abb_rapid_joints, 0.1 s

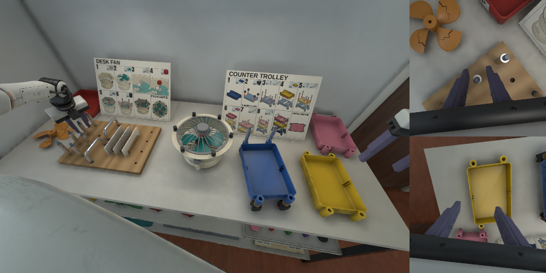R joints 94 41 -97 59 -85 88 -162, 588 -356 199, 0 0 -100, 0 100 0, 75. L joints 77 70 -110 40 -83 52 -132, 408 786 67, 9 33 -94, 97 -26 0, 38. Torso joints 371. Base. Head 23 48. Camera 143 31 598, 62 26 -74, 39 -92 0
T_ROB_R: MoveAbsJ [93.6,40.9,-96.9,58.8,-85.1,87.7,-162.3], vmax, fine, tool0;
T_ROB_R: g_MoveTo 75.4;
T_ROB_L: MoveAbsJ [77.3,70.4,-110.2,39.7,-82.8,52.4,-131.6], vmax, fine, tool0;
T_ROB_L: g_MoveTo 37.8;
Set_torso [370.9];
Set_base [0.0,0.0,0.0];
Set_head [23.0,47.9];

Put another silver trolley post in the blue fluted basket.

T_ROB_L: MoveAbsJ [77.3,70.4,-110.2,39.6,-82.8,52.4,-131.7], vmax, fine, tool0;
T_ROB_L: g_MoveTo 0.0;
Set_base [0.1,0.0,0.0];
